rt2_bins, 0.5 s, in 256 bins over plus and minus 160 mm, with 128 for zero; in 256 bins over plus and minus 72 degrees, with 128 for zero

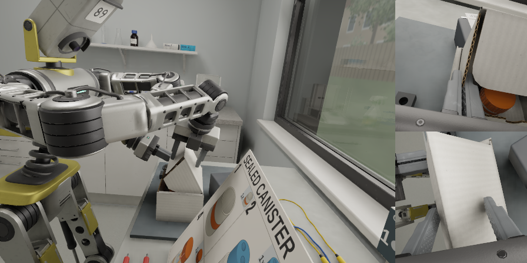R 453 -88 166, -25 37 -89, 97 4 -25, 61. L 410 2 120, 90 4 -44, 5 -100 0, 2. Base. Camera 497 -713 424, -3 96 -27, 100 5 8

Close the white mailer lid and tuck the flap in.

0 129 128 128 128 128 128 120 109 131 138 128 128 128 190 128 128 128
